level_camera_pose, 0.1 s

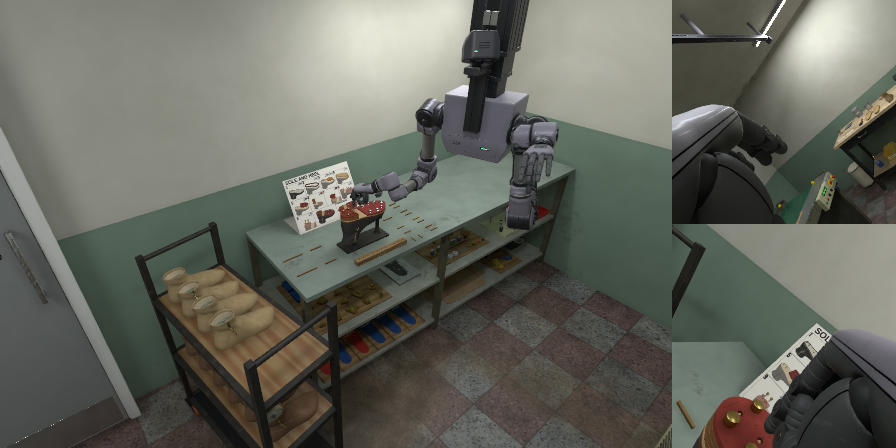R 57 981 1703, -33 94 9, -84 -34 42, 0, tips 21 44 80, 20 47 125, 5 44 74, -11 40 66, -27 38 60. L 536 559 1061, -23 75 -62, 47 64 60, 96, tips 15 12 123, 26 -105 124, 5 -106 125, -16 -106 122, -40 -102 103. Base. Camera 1232, -2 54 84, 100 3 0
R514745676467594509416466542000t500500500i500500500m500500500r500500500l500500500 L634640515477575438547564560096t500500500i500500500m500500500r500500500l500500500 B500500500

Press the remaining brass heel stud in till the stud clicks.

R514749676t500500501l500500501
